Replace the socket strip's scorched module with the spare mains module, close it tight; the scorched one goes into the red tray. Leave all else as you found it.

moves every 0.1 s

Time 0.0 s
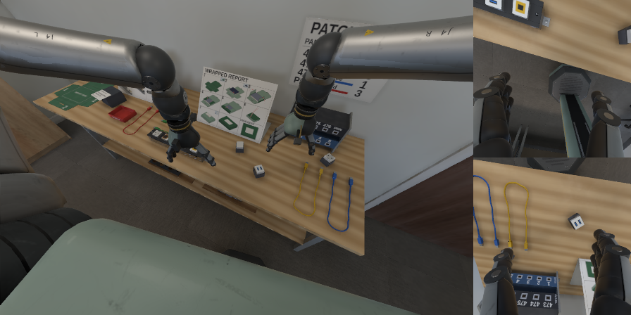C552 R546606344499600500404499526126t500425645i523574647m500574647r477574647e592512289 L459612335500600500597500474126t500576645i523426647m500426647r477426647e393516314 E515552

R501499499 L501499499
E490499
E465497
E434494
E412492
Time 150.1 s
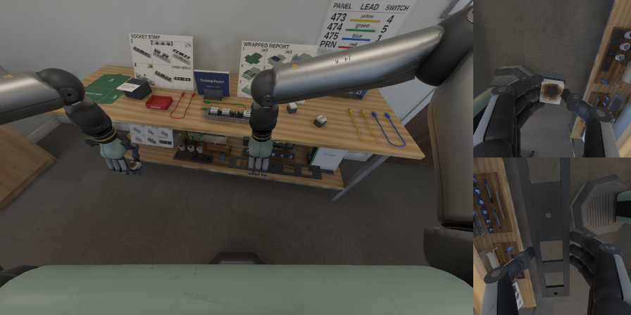C552 R519622339504600498482499402053t500464645i523534646m500534647r477534647e579520314 L399624338501600500515500599029t500523644i523477646m500476646r477481646e363535277 E500552

R501480499e498481501 L501479499e501480502
R501479499e498481501 L501478499e501480502
R501479499e498481501 L501478499e501480502
R501480499e498481501 L501479499e501479502
R501482499e498482502 L501482499e501480502
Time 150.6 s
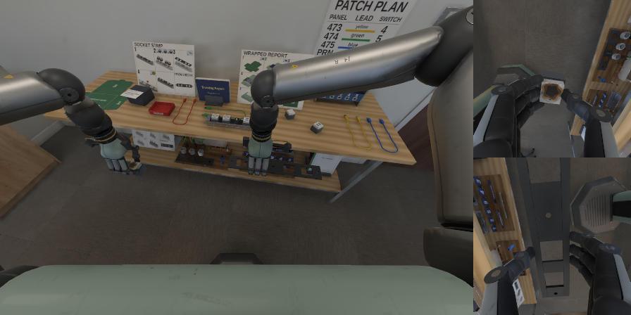C552 R519622339504600498482499402053t500464645i523534646m500534647r477534647e579521314 L399624338501600500515500599029t500523644i523477646m500476646r477481646e363536277 E500552

R501486499e497485502 L501486499e501482503
R501491499e497491502 L501491499e501489502
Le501496502
R500498499
hold
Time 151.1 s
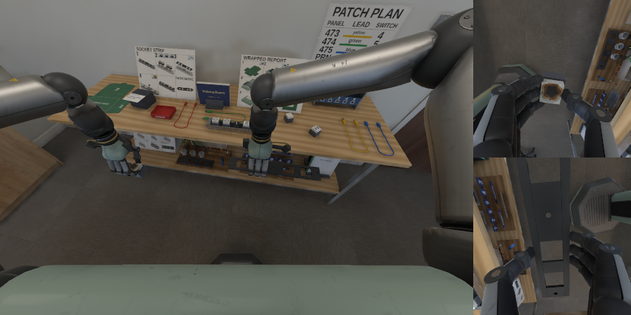C552 R519624339504600498482499402053t500464645i523534646m500534647r477534647e578522315 L399626338501600500515500599029t500523644i523477646m500476646r477481646e363536277 E500552

hold
hold
hold
B504500500
B511501500
B519501500
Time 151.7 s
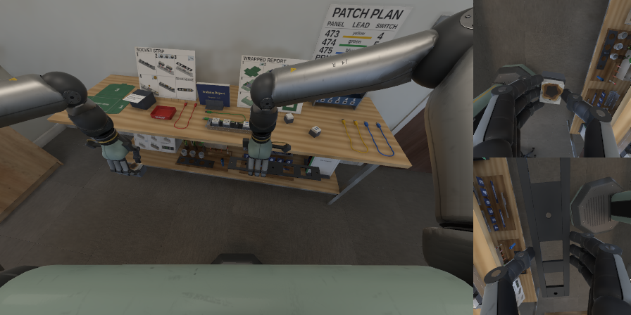C551 R519623339504600499482499402053t500464645i523534646m500534647r477534647e578522316 L399626339501600500515500599029t500523644i523477646m500476646r477481646e363536279 E500552

B527501500
B533501500
B539502499
B544503499
B548503500
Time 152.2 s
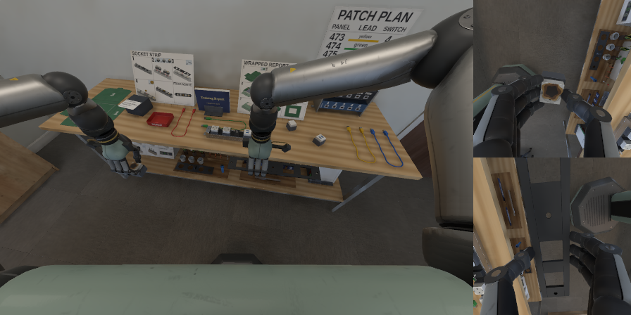C552 R519624339504600498482499402053t500464645i523534646m500534647r477534647e578522315 L399626338500600500515500599029t500523644i523477646m500476646r477481646e363536278 E500552

B552503500
B556502499
B556502499
B556503499
B556503499
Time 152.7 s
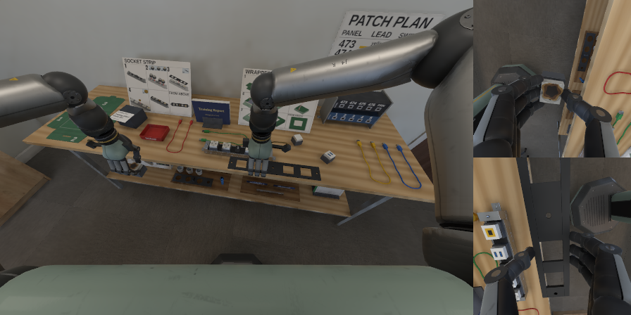C552 R519624339504600498482499402053t500464645i523534646m500534647r477534647e578521314 L399626338500600500515500599029t500523644i523477646m500476646r477481646e363536277 E500552

B554503500
B552503500
B549503499
B543502499
B538501500
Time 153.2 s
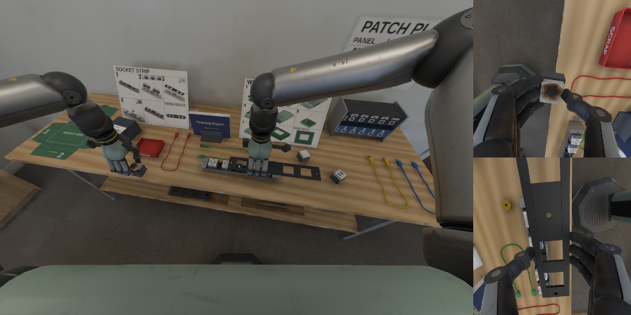C552 R519624338504600498482499402053t500464645i523534646m500534647r477534647e579521313 L400626337501600500515500599029t500523644i523477646m500476646r477481646e363536276 E500552

B533501500
B526501500
B519501500
B512501500
hold
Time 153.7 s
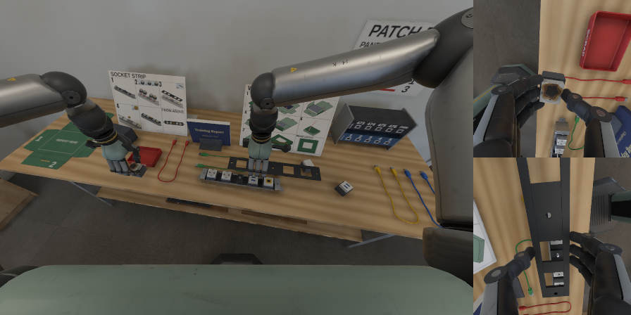C552 R519624338504600498482499402053t500464645i523534646m500534647r477534647e579521313 L399626337501600500515500599029t500523644i523477646m500476646r477481646e363536276 E500552

hold
hold
hold
hold
hold
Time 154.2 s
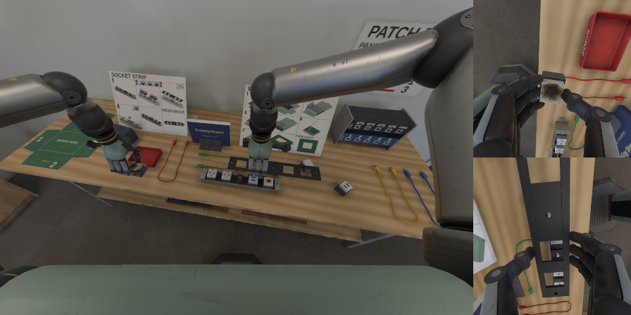C552 R519624339504600498482499402053t500464645i523534646m500534647r477534647e578521315 L399626338501600500515500599029t500523644i523477646m500476646r477481646e363536278 E500552

hold
hold
R500499498 L501498499
R495500499 L498500505
R488502500 L495501512
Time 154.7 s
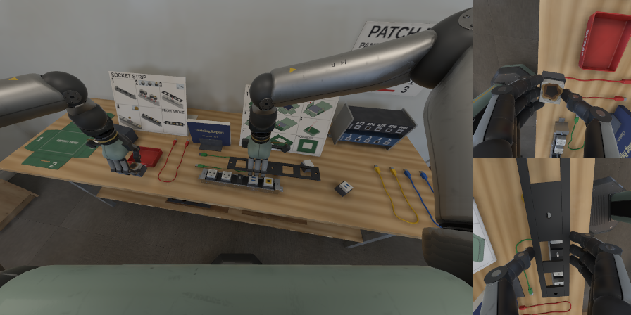C552 R519624339504600498482499402053t500464645i523534646m500534647r477534647e578522315 L399626338501600500515500599029t500523644i523477646m500476646r477481646e364536278 E500552

R480504500500500501500 L490504522500499500500
R475505499 L486505531500498500500
R473506499 L484506537500498501500
R472506499501500501500 L484506538501498501500
R473506499 L484505537501498500500
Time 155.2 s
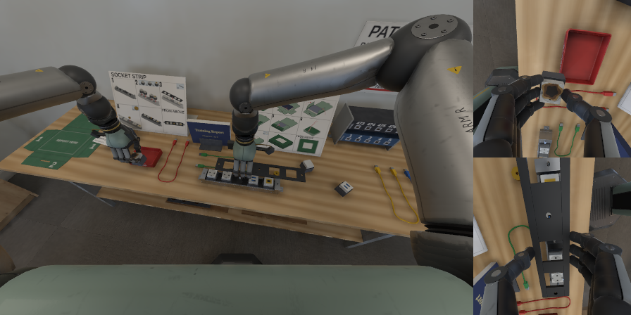C552 R505627339503600498482499402053t500464645i523534646m500534647r477534647e567525318 L392630356500600499512501599029t500523644i523477646m500476646r477481646e371536289 E500552

R474507499 L484504536501498500500
R477509500500500501500 L487504530501498501500
R479511500 L490503523
R482513501 L494501516501499501500
R485513501e479508501 L497500509
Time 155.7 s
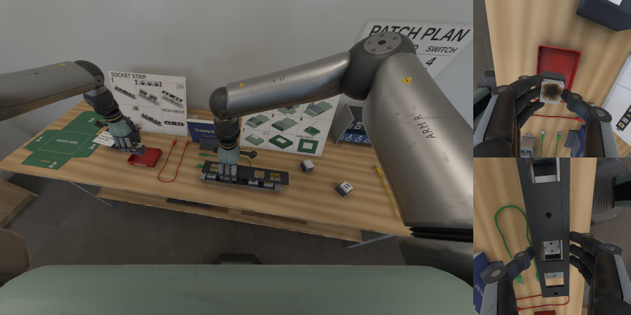C552 R492633340502600498482499402053t500464645i523534646m500534647r477534647e555530320 L385632371500600500509500600029t500523644i523477646m500476646r477481646e381538300 E500552

R489510500 L499499503e507499506
R493505500
R498502500r500491498
hold
L501499499
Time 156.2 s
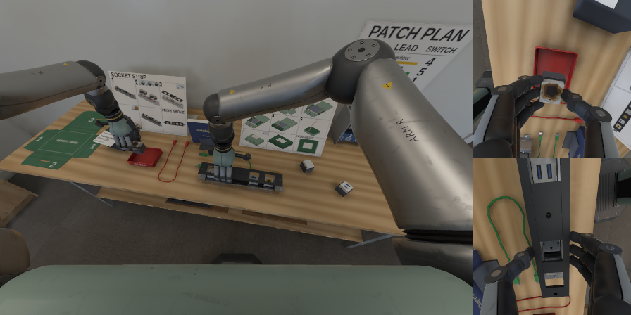C552 R488636341502600498482499402053t500464645i523534646m500534647r477534647e550532320 L384632372500600500509500600029t500523644i523477646m500476646r477481646e382538301 E500552

hold
R501500498t500516497 L501500498
R501502499 L501505499
R501505500500499499500 L501512499
R501507500 L502521500
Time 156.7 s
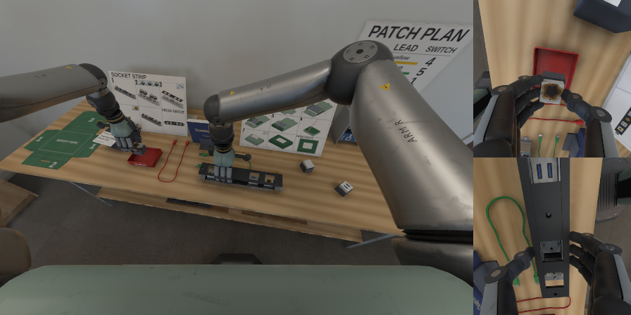C552 R488637341502600499482499402053t500464645i523534646m500534647r477534647e550533320 L384634373500600500509500600029t500523644i523477646m500476646r477481646e382539302 E500552

R501507499 L502527500
R501506499 L502525500
R501504499 L501519499
R501503498 L501511499
R501502498 L501506498
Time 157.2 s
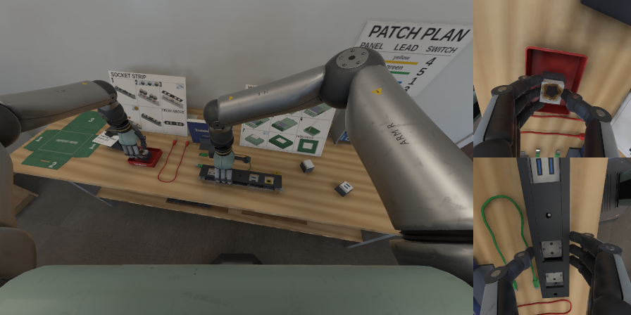C552 R488641341502600498483499402053t500464645i523534646m500534647r477534647e549535320 L385647373500600500509500600029t500523644i523477646m500476646r477481646e384546304 E500552

hold
hold
hold
R501500499 L501499498500499499500t500492498i500505499m500508498
R501501499 Lt500499500i500501500m500501500
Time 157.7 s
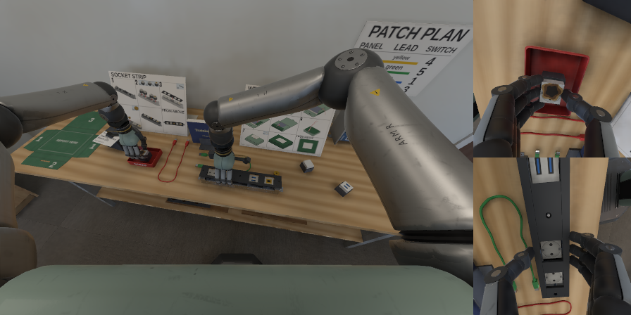C552 R488642341502600498483499402053t500464645i523534646m500534647r477534647e549535321 L385648373501600500508500600030t500523644i523477646m500475646r477481646e384546304 E500552

R500502499 L500499499500500500500t500501500i500499500m500499500
R500502499 Lr500499500
R501502499 Lt500501500i500499500m500499500r500498500
R501502499 L501498498i500499500m500499500r500497500
R501502499 L501494498t500505500i500495500m500495500r500493500
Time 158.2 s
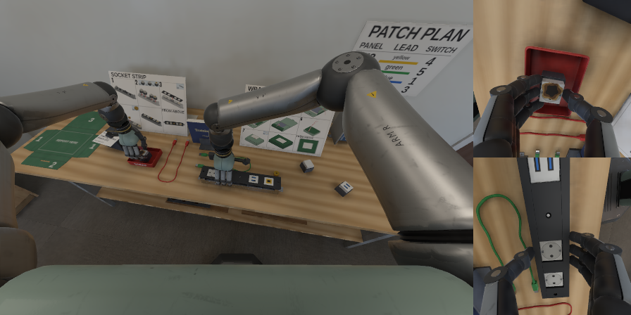C552 R488644341502600498483499402053t500464645i523534646m500534647r477534647e548537321 L385648373500600500508500600034t500525645i523475647m500473647r477479646e384546304 E500552

R501501499 L501489499t500510500i500492500m500492500r500487501
R502501499 L501482499t500512500i500489500m500490500r500486501
L501477498t500512500i500489500m500490500r500487501
R501500499 L501477498m500494500r500492500
L501481499i500496500
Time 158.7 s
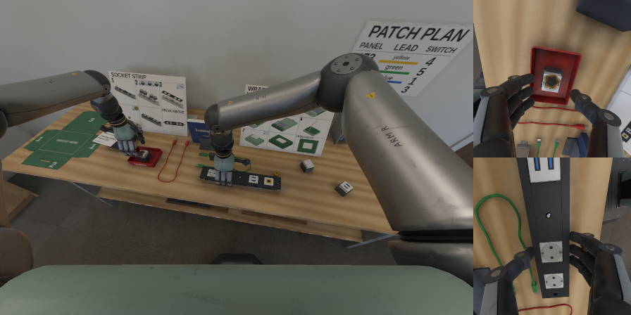C552 R488645341502600498483499402053t500464645i523534646m500534647r477534647e548537321 L384638373500600500508500600060t500539645i523462647m500461647r477462647e383542302 E500552

L502487499
L502492499
L501496499
L501497499
hold
hold
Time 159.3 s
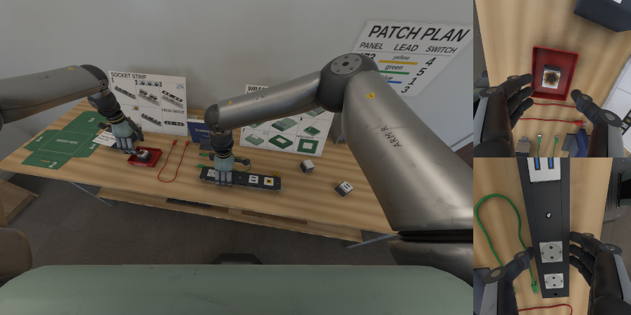C552 R488645341502600498483499402053t500464645i523534646m500534647r477534647e548537321 L385636373500600500509500600062t500540645i523461647m500461647r477461647e383540302 E500552

R501500498 L506496493500499500500
R501502499 L512493486500498500500
R501503499 L520488476500496500500
R501503498 L528484467500495500500
R501503498 L533481461500494500500e483490479
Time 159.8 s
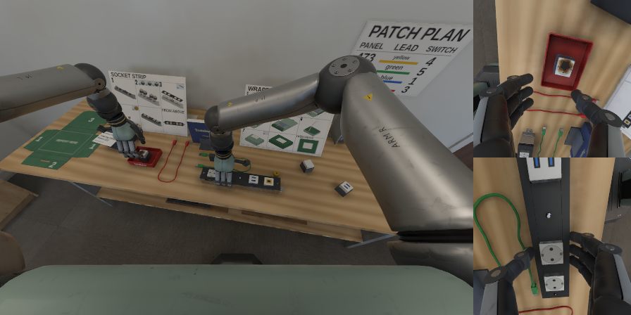C552 R488646341502600498483499402053t500464645i523534646m500534647r477534647e548538321 L391632366500600500504500600062t500540645i523461647m500461647r477461647e376537295 E500552

L534480460499494500500e487490482
R501501499 L534480461499494500500e491485484
R501501499 L532482463499495500500e494488488
L528485468499495500500e496488490
L523488474499496499500e499487493
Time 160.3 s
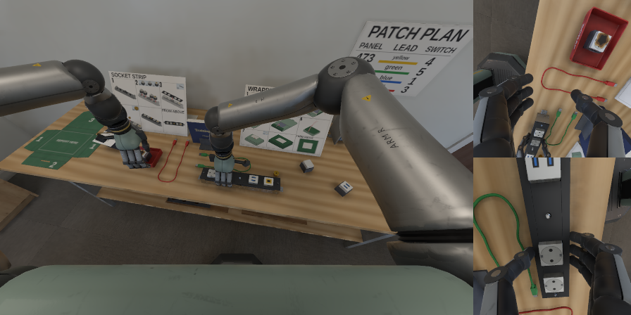C552 R488647341502600498483499402053t500464645i523534646m500534647r477534647e548539321 L409622345500600501493499600062t500540645i523461647m500461647r477461647e370531286 E500552

L516491482499497499500e501491497
L510494489e501495499
L505497494e501499501
hold
hold
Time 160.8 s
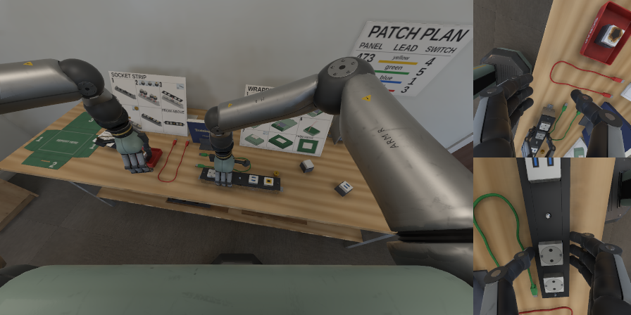C552 R488647341502600498483499402053t500464645i523534646m500534647r477534647e548539321 L413619339500600500490500600062t500540645i523461647m500461647r477461647e369528284 E500552

hold
Rt500512498i500493499m500493499r500493499
Rt500504500i500498500m500498500r500498500
Rt500499500i500501500m500501500r500501500
hold
Ri500501500m500501500r500501500
Rt500499500i500501500m500501500r500501500
Rt500497500i500503500m500503500r500503500
Rt500493500i500506500m500507500r500507500
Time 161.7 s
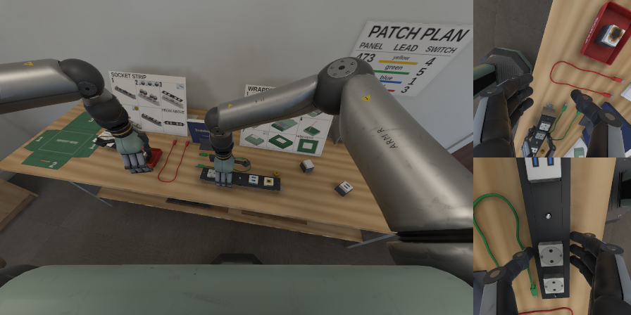C552 R488647341503600498483499402057t500461645i523536646m500536647r477536647e548539321 L413619339501600500490500600062t500540645i523461647m500461647r477461647e369528284 E500552

Rm500506500
Rt500496500i500504500
Rt500499500
hold
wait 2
R501493499
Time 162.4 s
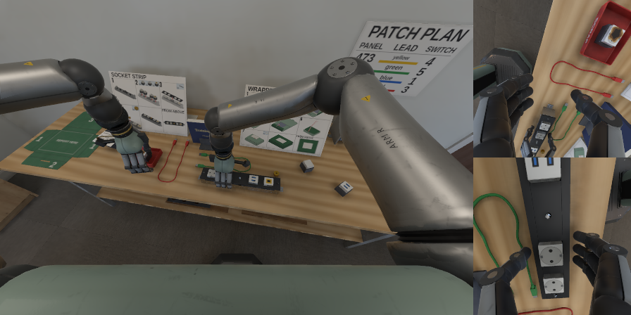C552 R488647341503600498483499402068t500456645i523542646m500542647r477542647e548539321 L413619339501600500490500600062t500540645i523461647m500461647r477461647e369528284 E500552

R501485499500500501500
R503474499501499502500
R508467500501495502500
R524471503501483501500
R541480506500469501500
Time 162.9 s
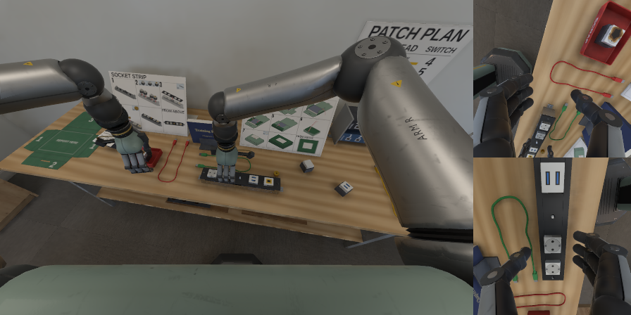C552 R493634341500600500494500400069t500456645i523542646m500542647r477542647e556530320 L413619339501600500490500600062t500540645i523461647m500461647r477461647e370528284 E500552

R552490508499461501500e538478492
R557496509500457500500
R556499508500456500500
R556499507500456500500e539493490
R555499508500457500500e542502490
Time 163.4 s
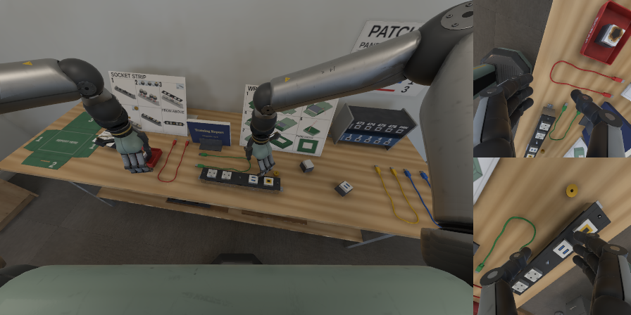C552 R518632346500600500561500421069t500456645i523542646m500542647r477542647e577520314 L413619339501600500490500600062t500540645i523461647m500461647r477461647e369528284 E500552

R553499508500459500500e541509490
R547500506500463500500e536511490
R536500505500471500500e525508492
R525499503500480499500e515506495
R514499501500489499500e510505497
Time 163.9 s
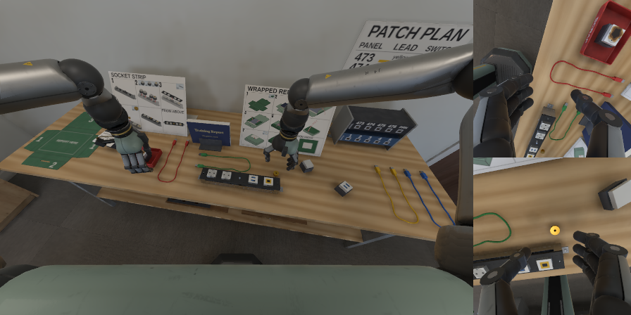C552 R543632349500600500597500476069t500456645i523542646m500542647r477542647e594524309 L413619339501600500490500600062t500540645i523461647m500461647r477461647e369528284 E500552

R507499500500495500500
R503500499500498500500
hold
R500499499
R500501499t500502500i500498500m500498500r500498500
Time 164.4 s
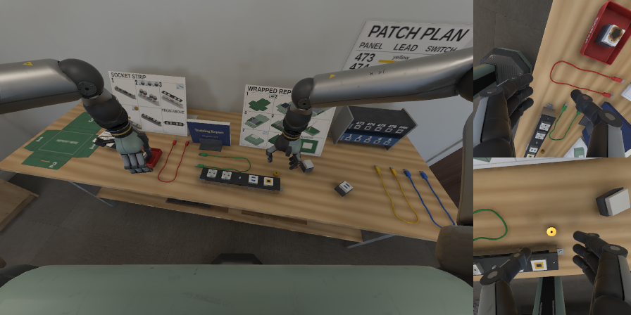C552 R545632349500600500598500481068t500456645i523542646m500542647r477542647e596525308 L413619339501600500490500600062t500540645i523461647m500461647r477461647e369528284 E500552

R500508500t500505500i500495500m500495500r500495500
R500518500t500509500i500491500m500492500r500491500
R500528500t500511500i500489500m500490500r500489500
R500534500500499500500t500512500i500488500m500489500r500489500
R500533499t500504500i500498500m500497500r500498500
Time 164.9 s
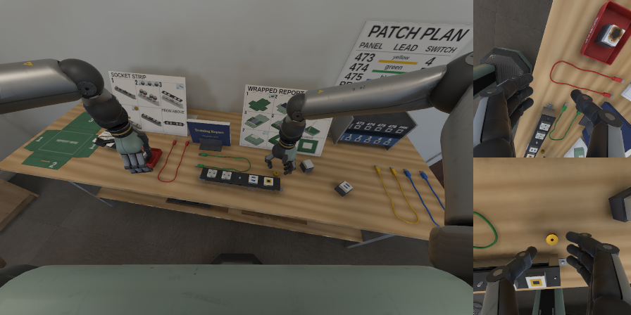C552 R545645350500600499598500482045t500467645i523529646m500530647r477530647e594532311 L413619339501600500490500600062t500540645i523461647m500461647r477461647e369528284 E500552

R500528499t500519495i500491498m500490498r500490498e499526506
R500521498t500502500i500498500m500497500r500497500e501523504
R501514499t500501500i500500501m500499500r500499500
R501507499t500513497i500493499m500492499r500493499
R500504499t500499501i500499500m500499500r500499500 L500499499
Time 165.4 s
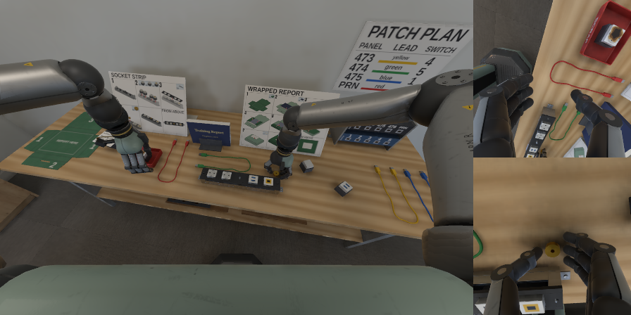C552 R545654350500600500598500482027t500478643i523524646m500523646r477524646e594541313 L413620339501600500490500600062t500540645i523461647m500461647r477461647e369528284 E500552

R500502499t500505499i500496499m500496499r500497499
Rt500493502i500502501m500503501r500502501
Ri500502501r500502501
hold
R501499499t500501500i500499500m500498500r500499500 Lt500502500i500498500m500499500r500498500
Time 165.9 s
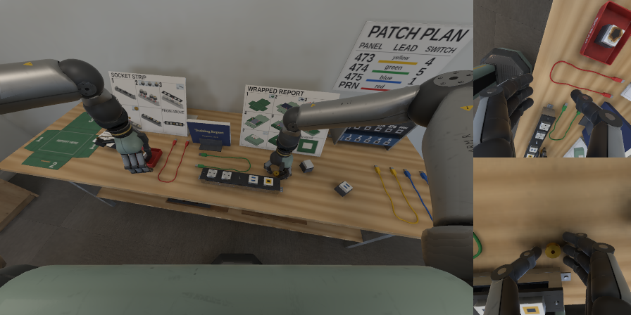C552 R545655350500600500598500482034t500474645i523525647m500525647r477525647e594541314 L413619339501600500490500600062t500540645i523461647m500461647r477461647e369528284 E500552

R502499499t500505500i500495500m500495500r500495500 Lt500504500i500496500m500497500r500496500
Rm500495500
R502500498t500505500i500495500m500495500r500495500
Rt500504499i500498499m500497499r500498499 Lr500499500
Rt500516494i500492497m500491497r500492497
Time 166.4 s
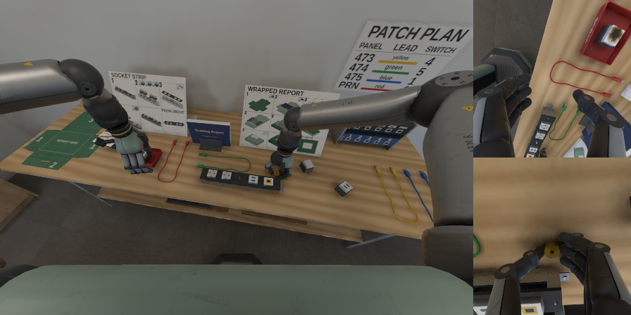C552 R545655350500600500598500482022t500480644i523519646m500519646r477519646e594541313 L413619339501600500490500600068t500544645i523458647m500458647r477458647e369528284 E500552

R500499499t500522490i500488496m500488496r500488496
Rt500521491m500487496
Rt500515493m500483494
Rt500509497i500498500m500484495r500498500
Rt500503500i500502502m500485496r500502502
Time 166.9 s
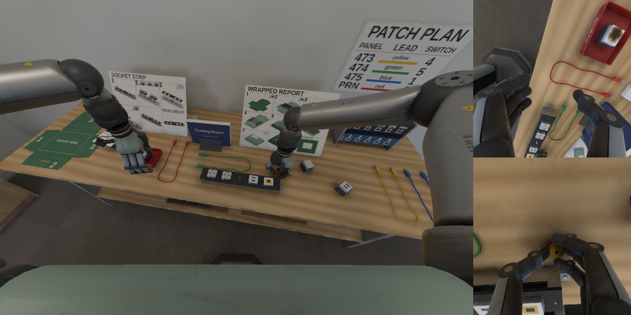C552 R545655350500600500598500482018t500488642i523508643m500524648r477508643e594541313 L413619339501600500490500600068t500544645i523458647m500458647r477458647e369528284 E500552

R501499499t500499501i500505502m500488497r500505502 Lt500502500i500499500m500498500r500498500
R501494499t500498501i500506502m500490497r500506502 Lt500505500i500495500m500494500r500495500
R501486499t500498501m500491498 Lt500508500i500492500m500491500r500492500
R500474499i500504501m500493498r500504501 Lt500509500i500491500m500491500r500491500
R499464499501499500500t500499500i500503501r500503501
